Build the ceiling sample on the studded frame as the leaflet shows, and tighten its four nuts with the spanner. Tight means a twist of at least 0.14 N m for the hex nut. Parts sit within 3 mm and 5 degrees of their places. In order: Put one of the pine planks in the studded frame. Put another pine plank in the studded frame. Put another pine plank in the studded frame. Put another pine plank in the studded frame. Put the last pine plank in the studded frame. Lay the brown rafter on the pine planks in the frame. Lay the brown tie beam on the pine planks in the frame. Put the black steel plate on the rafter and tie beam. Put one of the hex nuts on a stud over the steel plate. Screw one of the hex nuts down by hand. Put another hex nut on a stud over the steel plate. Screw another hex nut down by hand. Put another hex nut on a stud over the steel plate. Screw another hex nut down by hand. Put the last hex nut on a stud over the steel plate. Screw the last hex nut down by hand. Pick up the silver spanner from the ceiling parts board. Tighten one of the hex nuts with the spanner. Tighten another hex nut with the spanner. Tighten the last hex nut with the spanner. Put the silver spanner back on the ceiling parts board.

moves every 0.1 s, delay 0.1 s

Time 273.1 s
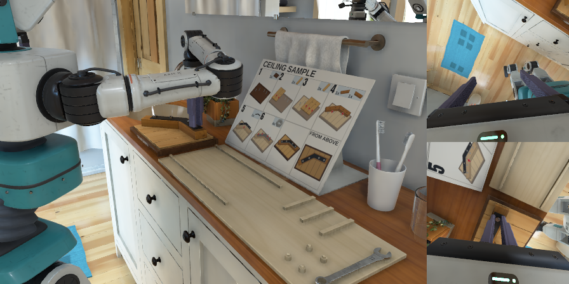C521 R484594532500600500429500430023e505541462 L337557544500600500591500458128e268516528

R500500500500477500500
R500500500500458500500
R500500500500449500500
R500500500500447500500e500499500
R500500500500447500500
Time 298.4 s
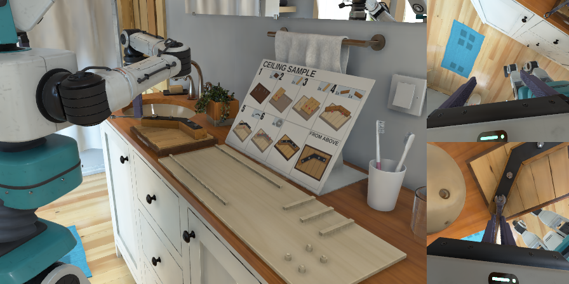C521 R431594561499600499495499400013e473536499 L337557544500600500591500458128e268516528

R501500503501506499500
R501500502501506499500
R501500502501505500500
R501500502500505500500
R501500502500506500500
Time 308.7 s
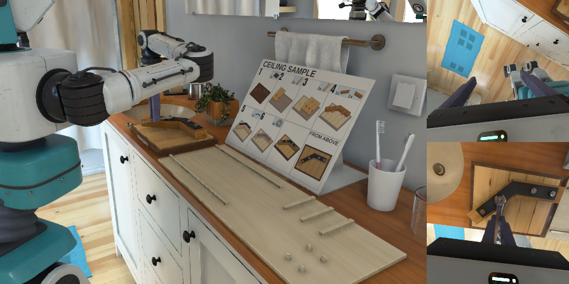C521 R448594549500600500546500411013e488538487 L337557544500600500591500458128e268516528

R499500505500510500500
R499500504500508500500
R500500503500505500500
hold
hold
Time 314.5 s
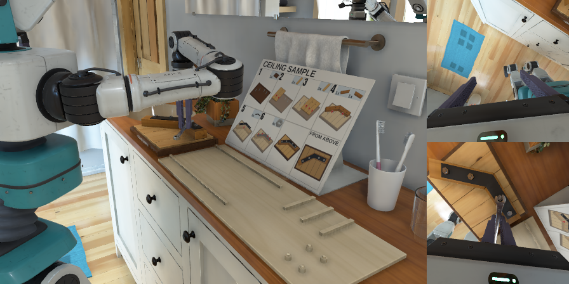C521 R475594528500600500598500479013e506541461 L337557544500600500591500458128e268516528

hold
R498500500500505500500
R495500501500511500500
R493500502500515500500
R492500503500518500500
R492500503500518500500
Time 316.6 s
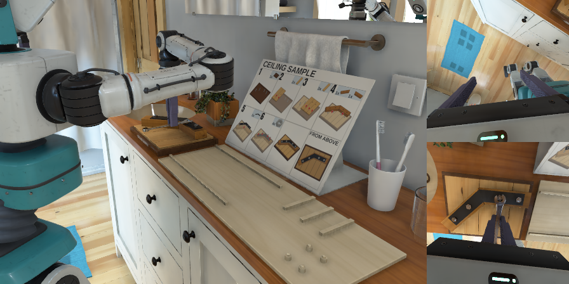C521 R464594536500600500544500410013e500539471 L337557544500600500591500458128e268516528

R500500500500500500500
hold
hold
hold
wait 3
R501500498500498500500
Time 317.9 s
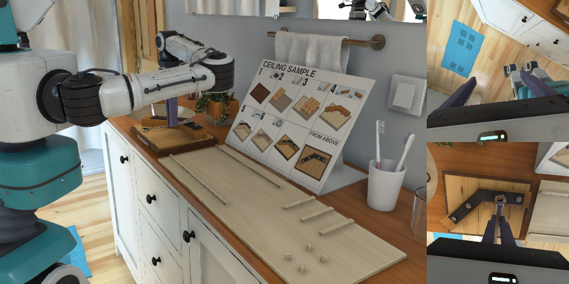C521 R464594535500600500546500411013e501540470 L337557544500600500591500458128e268516528

R498498496
R497497496
R498498497
hold
hold
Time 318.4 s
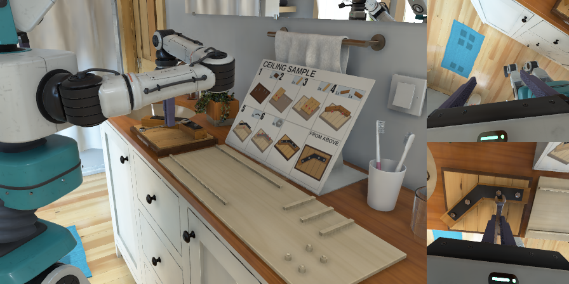C521 R462593533500600500545500411013e501539470 L337557544500600500591500458128e268516528

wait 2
R502495499500497499500
R504491497500495500500
R506492495500491500500
R509497493500487500500
R511499492500484500500
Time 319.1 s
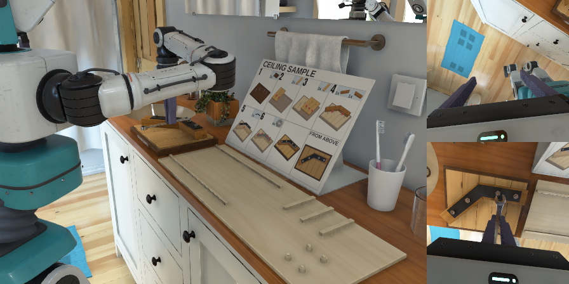C521 R464591531500600500555500416013e502539467 L337557544500600500591500458128e268516528

R512500491500483500500
R513500491499483500500
R513500491499483500500
R512500491500484500500
R512500491500483500500
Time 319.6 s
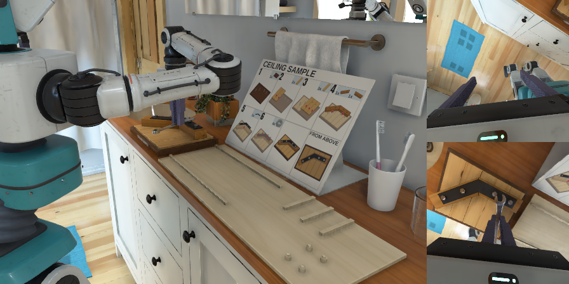C521 R471591526500600500579500438013e505540461 L337557544500600500591500458128e268516528

R512499491500483500500
R512499491500483500500e504498488
R512500491500483499500
R512500491500483499500
R512500491500484500500
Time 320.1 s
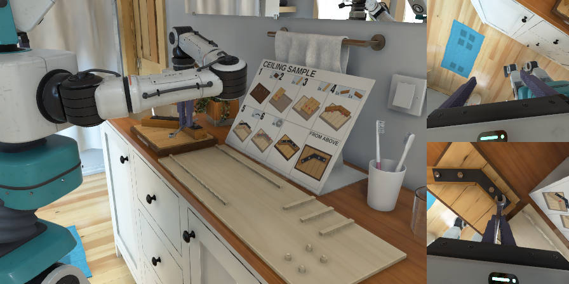C521 R478591521501600500595500467013e508540454 L337557544500600500591500458128e268516528

R512499491500484500500
R511499492499484500500
R510500493499486500500
R508502495500490500500
R505503496500494500500
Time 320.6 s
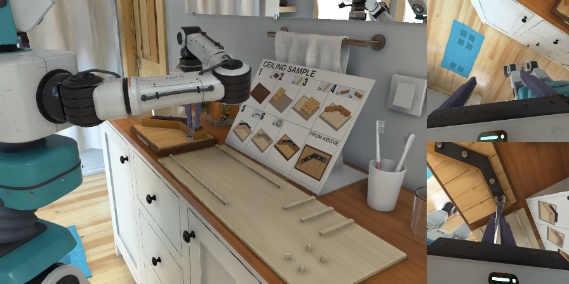C521 R484591517500600500600500495013e509542448 L337557544500600500591500458128e268516528

R502502498500497500500
hold
R500500500
hold
R500500500500500499500
R498503500502500495500
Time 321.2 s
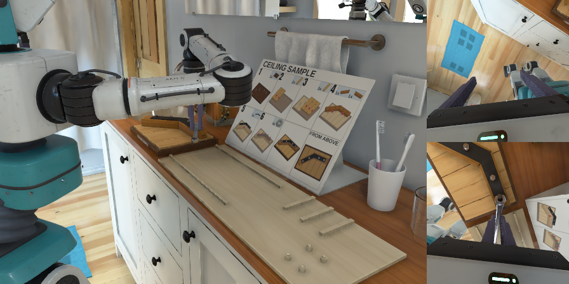C521 R485592516501600500600499500013e509542447 L337557544500600500591500458128e268516528

R497505501503500490500
R498506501503500488500
R499505501503500489500
R501503500502500494500
R502501500
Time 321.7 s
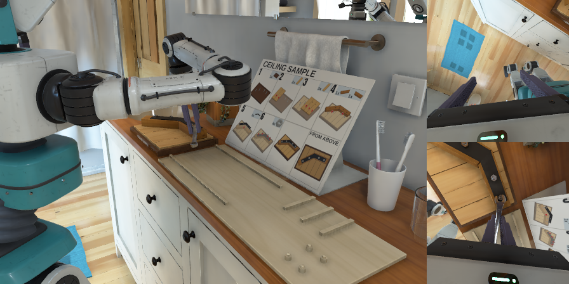C521 R484594516519598506598481499013e509542449 L337557544500600500591500458128e268516528

R502500500499500501500
R501500500499500503500
R500499501498500508500
R500499501497500512500
R500500501497500511500
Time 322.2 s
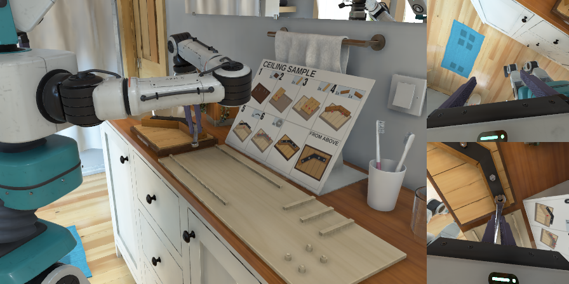C521 R485594517507600502600493500013e509543448 L337557544500600500591500458128e268516528

R499501501498500507500
hold
R499500501
R500500501500500500500
hold
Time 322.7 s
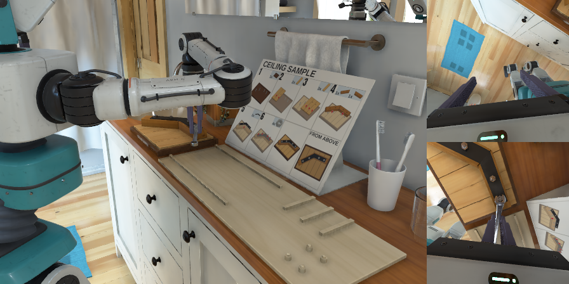C521 R484595517501600500600499500013e509543448 L337557544500600500591500458128e268516528

hold
R497499499500506500500e500495499
R494499499500511500500
R492499500500515500500
R491500501500517501500
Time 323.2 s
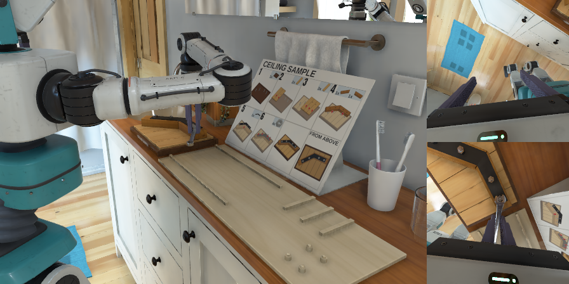C521 R482594517501600500599499485013e509542449 L337557544500600500591500458128e268516528

R491500502500517501500
R491500502500518501500
R491500503500518500500
R492500504500518500500
R492500504500518501500
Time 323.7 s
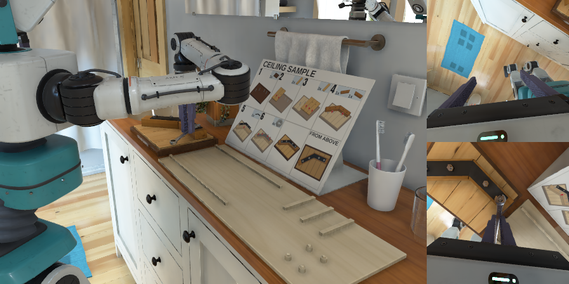C521 R477594518500600500588499453013e508542452 L337557544500600500591500458128e268516528

R492500505500518501500
R492500506500519500500
R493500506500519500500
R494500506501518500500
R494500507501518500500
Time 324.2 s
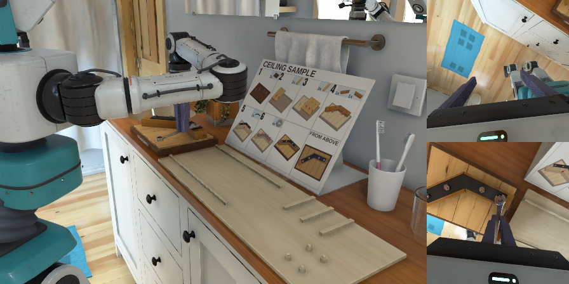C521 R473594521500600500568499426013e507542456 L337557544500600500591500458128e268516528

R494500508500519500500e497496508
R495500508500519500500
R497500506500514500500
R498500504501509500500
R499500504501507500500
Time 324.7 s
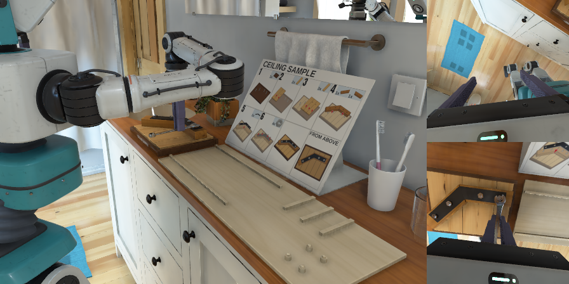C521 R471594524500600499546499411013e506541460 L337557544500600500591500458128e268516528

R499500504501507500500
R499500504501508500500
R499500504501508500500
R499500503500506500500
R500500503500505500500
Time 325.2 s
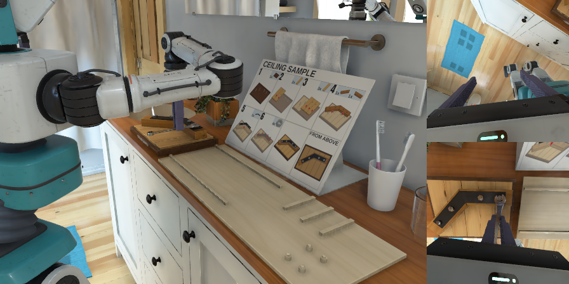C521 R470594526500600499537499407013e505540461 L337557544500600500591500458128e268516528

R500500503501505500500
R500500503501505500500
R500500503501506500500
R500500503501505500500
R500500502501504500500
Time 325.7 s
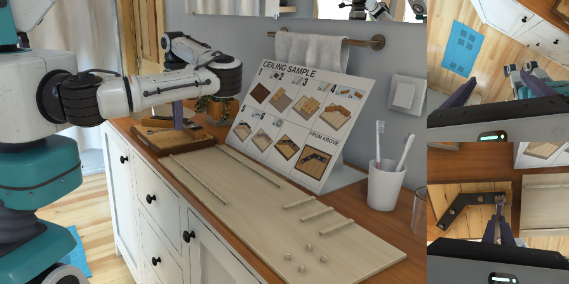C521 R470594526500600499532499405013e505540462 L337557544500600500591500458128e268516528

hold
hold
R500500500500500500500
hold
hold
hold
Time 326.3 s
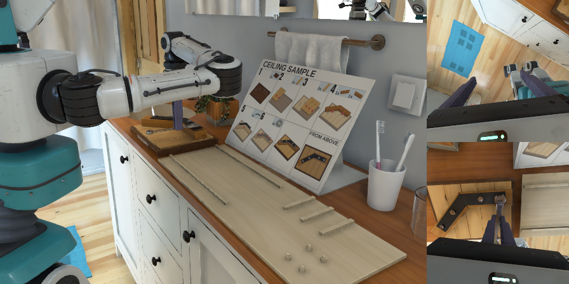C521 R470594526500600499532499405013e505540462 L337557544500600500591500458128e268516528

hold
R500500500500500500500
R501500499500499500500
R501500499501498500500
R499499498500498500500
R497498496
R495498496
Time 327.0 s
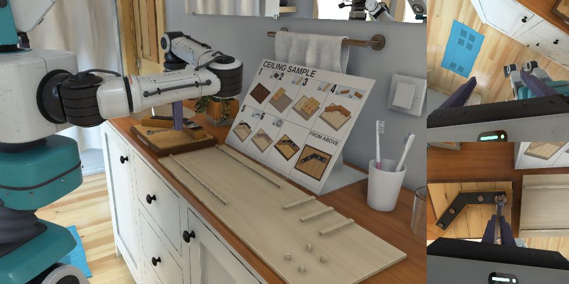C521 R469594526500600500534500406013e505540461 L337557544500600500591500458128e268516528

R496498497
R496498497
R496498497
hold
hold
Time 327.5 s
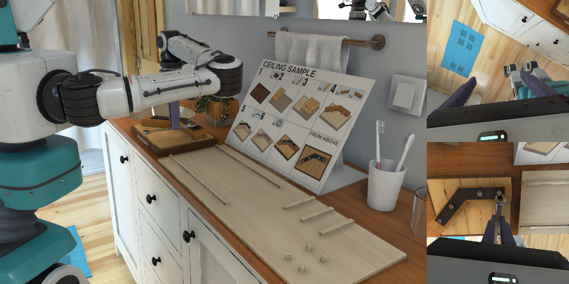C521 R467593524500600500534499406013e505540461 L337557544500600500591500458128e268516528

hold
R502490498
R505482493
R513487480500499500500
R521495466
R526499458500499501500
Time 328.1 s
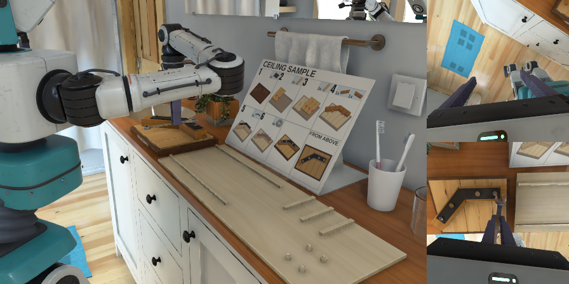C521 R471588518500600500535500406013e508539452 L337557545500600500591499458128e268516528

R528500456500498500500
R529500456
R529500457499499500500
R528500457
R528500456499499500500
